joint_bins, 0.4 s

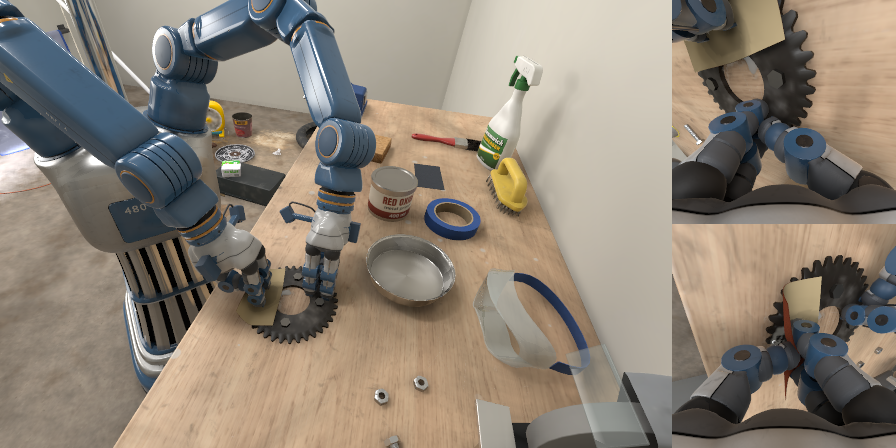R joints -17 61 4 72 -17 32 -19, 615 87 25, 29 32 -90, 60 68 43, 0, tips 0 2 104, 17 11 121, -17 12 121. L joints 17 52 14 72 -13 39 -52, 647 202 19, 31 -32 -89, -60 66 -45, 0, tips 0 -11 105, 12 -25 124, -16 -24 124. Torso joints 155. Camera 951 -3 447, -62 45 -65, 54 84 7

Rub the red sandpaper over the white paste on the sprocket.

131 116 126 152 127 116 128 0 128 128 128 128 128 128 128 128 128 128 128 128 128 128 128 128 0 128 128 128 128 129 128 128 128 128 128
